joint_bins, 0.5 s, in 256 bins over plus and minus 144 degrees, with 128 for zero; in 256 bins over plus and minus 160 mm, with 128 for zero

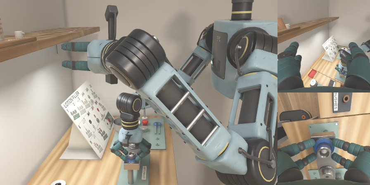R joints 36 -8 -56 73 26 -99 62, 419 72 110, 0 0 -100, 100 -9 0, 32, tips 19 -24 109, 19 24 109, -19 25 109, -19 -24 109. L joints 17 41 31 108 -67 86 -134, 461 310 532, 48 -87 -10, -88 -48 -9, 112, tips 19 66 131, 19 -66 131, -19 -66 131, -19 66 131. Torso joints 830. Base. Camera 323 864 619, 8 -95 -30, -100 -7 -3

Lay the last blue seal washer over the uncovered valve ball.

124 135 133 146 128 118 140 72 128 128 128 128 128 128 128 128 128 128 128 128 128 128 128 128 128 128 128 255 128 128 128 128 128 128 128 128 128 128 128 128 128 128 128 128
